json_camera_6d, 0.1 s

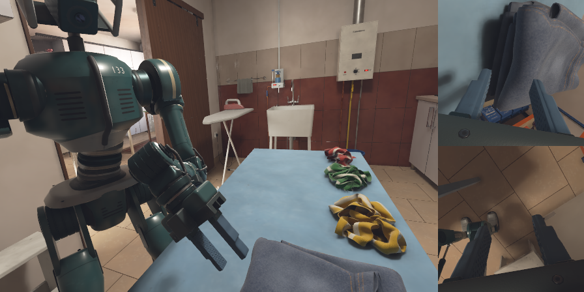R -409 144 172, 14 97 20, -71 24 -67, 49. L 18 185 367, 66 74 -9, 62 -61 -49, 46. Base. Camera 1172, -8 -96 -25
{"right": {"position": [-0.409, 0.144, 0.172], "rotation": [0.694, 0.049, -0.718, -0.707, 0.236, -0.667], "gripper": 0.049}, "left": {"position": [0.018, 0.185, 0.367], "rotation": [0.414, -0.268, 0.870, 0.624, -0.613, -0.485], "gripper": 0.046}, "base": [0.000, 0.000, 0.000]}

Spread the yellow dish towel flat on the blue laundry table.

{"right": {"position": [-0.409, 0.144, 0.172], "rotation": [0.694, 0.049, -0.718, -0.707, 0.235, -0.667], "gripper": 0.049}, "left": {"position": [0.016, 0.179, 0.371], "rotation": [0.441, -0.263, 0.858, 0.625, -0.596, -0.505], "gripper": 0.046}, "base": [0.000, 0.000, 0.000]}
